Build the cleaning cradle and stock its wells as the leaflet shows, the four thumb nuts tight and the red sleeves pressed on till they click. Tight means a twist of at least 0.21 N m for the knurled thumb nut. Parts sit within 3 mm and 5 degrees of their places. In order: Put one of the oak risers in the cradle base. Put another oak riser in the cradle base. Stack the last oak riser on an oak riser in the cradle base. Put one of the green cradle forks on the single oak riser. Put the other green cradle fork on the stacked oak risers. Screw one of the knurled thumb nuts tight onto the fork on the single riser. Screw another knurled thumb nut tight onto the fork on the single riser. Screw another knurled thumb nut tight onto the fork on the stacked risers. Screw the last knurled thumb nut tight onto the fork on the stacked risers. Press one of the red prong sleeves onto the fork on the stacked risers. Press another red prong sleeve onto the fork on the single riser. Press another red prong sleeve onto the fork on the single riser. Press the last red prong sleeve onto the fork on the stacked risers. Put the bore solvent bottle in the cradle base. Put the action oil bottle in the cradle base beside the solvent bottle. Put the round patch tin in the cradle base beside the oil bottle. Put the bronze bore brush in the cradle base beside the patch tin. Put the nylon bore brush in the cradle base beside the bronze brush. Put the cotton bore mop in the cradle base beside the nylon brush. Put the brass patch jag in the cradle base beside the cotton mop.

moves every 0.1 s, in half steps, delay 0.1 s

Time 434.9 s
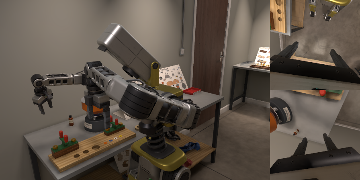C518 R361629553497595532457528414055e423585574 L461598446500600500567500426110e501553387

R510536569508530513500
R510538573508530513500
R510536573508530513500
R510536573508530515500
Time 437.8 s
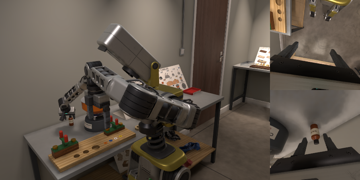C518 R368679625494581558401500489055e424589575 L461598446500600500567500426110e501553387

R499524518
R500518512
R499512510
hold
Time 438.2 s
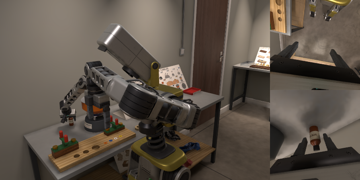C518 R368683629494581558401500489055e420592571 L461598446500600500567500426110e501553387

hold
R500500500
R500500500500500500460
R500500500500500500460
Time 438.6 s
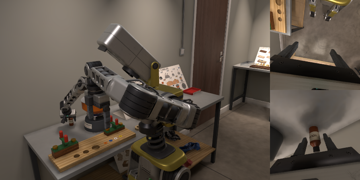C518 R368684629494581558401500489055e419593570 L461598446500600500567500426110e501553387

R500500500500500500460
R500500500500500500490
R500500500500500500490
R500500500500500500490
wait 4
R500480498
R501458492
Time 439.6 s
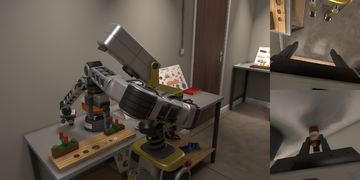C518 R368684629494581558401500489032e419593570 L461598446500600500567500426110e501553387

R506440469494498501500e555454549 Le500498500
R504430443488494504500
R503430421487492506500
R503446403483492506500
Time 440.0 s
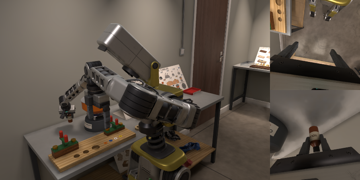C518 R369672623492583555401499487032e431584580 L461598446500600500567500426110e501552387

R503454395482490504500
R505458392480488505500
R507460392481490507500
R509462392481490507500
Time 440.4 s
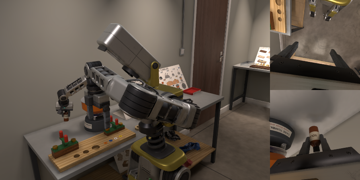C518 R370661601484589543402492480032e442578586 L461598446500600500567500426110e501553387

R509462390480488505500
R507462390480488505500e519504507
R506464398481490507500
R505466406483492506500
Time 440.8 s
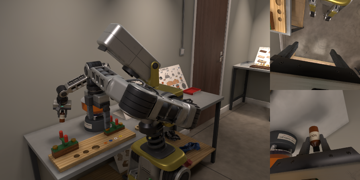C518 R371651578476593529405483474032e448576588 L461598446500600500567500426110e501553387

R505472423486492504500
R504480439488494504500
R504486457492496503500
R502490473
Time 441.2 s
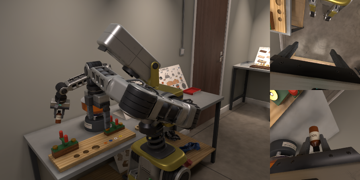C518 R372645561470594518407476471032e449577588 L461598446500600500567500426110e501553387

R500496488498498500500
hold
hold
B499500500
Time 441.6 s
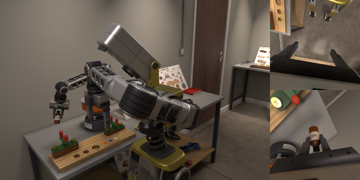C518 R373644557470594516408475469032e448577588 L461598446500600500567500426110e501553387

B491500500
B477500500
B462500500
B451500501
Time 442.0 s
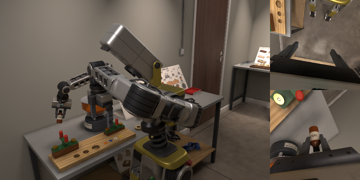C518 R377644561470594516408476469032e451577591 L465598450500600501567500426110e504553389

B445500501
B444500501
B449500500
B458500500
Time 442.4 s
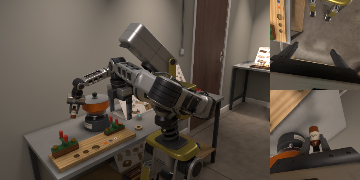C518 R397643579469594515408475469032e473577610 L486598468500600500567500426110e526553408

B471500500
R497500496 B487500501
hold
hold
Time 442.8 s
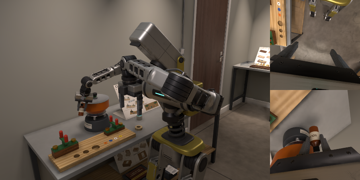C518 R403643584469594515408475469032e478577615 L492598473500600500567500426110e532553414

hold
hold
hold
hold
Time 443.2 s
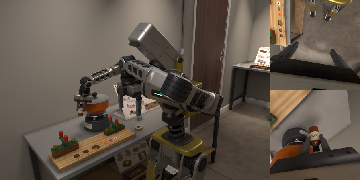C518 R403643584469594515408475469032e478577615 L491598473500600500567500426110e532553413

R501504482504500499500
R505508461508498499500
R505516437512496498500
R506520416516496498500
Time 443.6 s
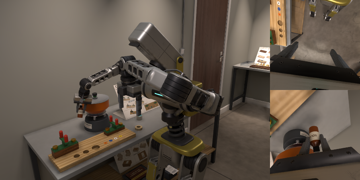C518 R403645578470593519408477467032e475577614 L491598473500600500567500426110e532553414

R507522406518496497500
R509522404520496497500
R510524402520496495500
R508524400518496496500
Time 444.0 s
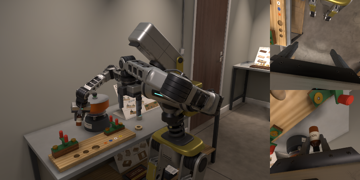C518 R406650555471590532409485461032e452586600 L491598473500600500567500426110e532553414

R508524402518496497500
R508524402518496497500
R509528404518496496500e439546393
R509534408518496496500e450542390
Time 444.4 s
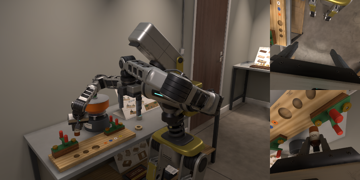C518 R407655536472586542410492458032e440594585 L491598473500600500567500426110e532553414

R507542420516496498500e463536398
R505548435512496498500
R504548455506498497500
R504546473504498497500
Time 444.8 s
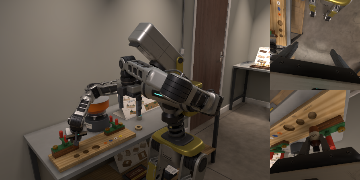C518 R409665520473582551411499455032e432602563 L491598473500600500567500426110e532553414

R502534488
R499522496
R500512500
hold
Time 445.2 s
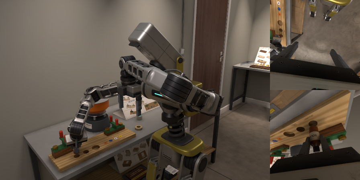C518 R409671517473581552411500454032e432607558 L491598473500600500567500426110e532553414

R500500500
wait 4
R498500498
hold
hold
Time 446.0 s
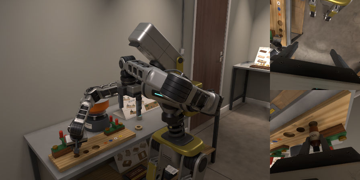C518 R409672517473581552411500454032e432607558 L491598473500600500567500426110e532553414

hold
R500510500
R500522500502500500500
R500526500
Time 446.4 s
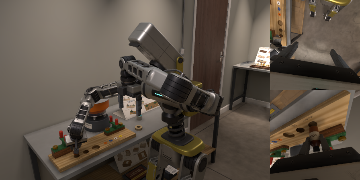C518 R409672517473581552411500454032e432607557 L491598473500600500567500426110e532553414

R500520498
R500514498
R500510500
hold
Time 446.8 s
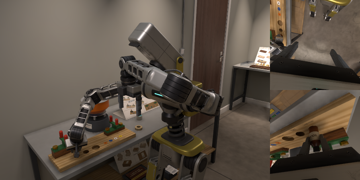C518 R409677517473581552411500454032e432609556 L491598473500600500567500426110e532553414

hold
R500500500
hold
R500502500
R500508500
R500516500
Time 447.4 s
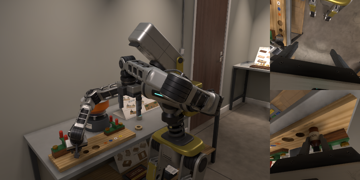C518 R409678517473581552411500454032e432610556 L491598473500600500567500426110e532553414

R500516500
R500512500
hold
hold
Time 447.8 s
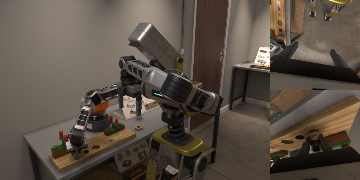C518 R409681517473581552411500454032e433611555 L491598473500600500567500426110e532553414

hold
R500504500500500500513
hold
hold
hold
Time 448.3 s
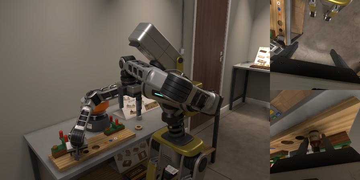C518 R409681517473581552411500454045e433611555 L491598473500600500567500426110e532553414

R500490500
R500474500
R500452500
R500432500e491466509
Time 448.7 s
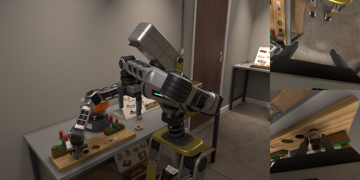C518 R409678517473581552411500454045e432609556 L491598473500600500567500426110e532553414

R500418502e492462517
R501412508497500496500e496462527
R502418516493500495510
R501430524489498493500
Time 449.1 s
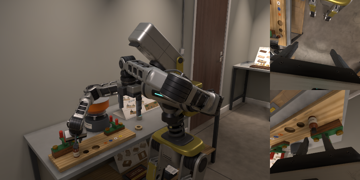C518 R409662518474582551411501454045e431603560 L491598473500600500567500426110e532553414

R502446526489496491500
R501458524489498491500
R503470520491498493500
R502480514493498495500
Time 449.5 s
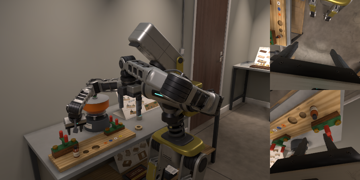C518 R409649523478587544412501452055e433597570 L491598473500600500567500426110e532553414

R499490508
hold
hold
R500500500
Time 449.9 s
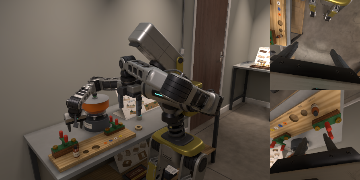C518 R409646525479589541413502451055e434595573 L491598473500600500567500426110e532553414

hold
B499500500
B495500500
B489500500
B483500500
B476500500
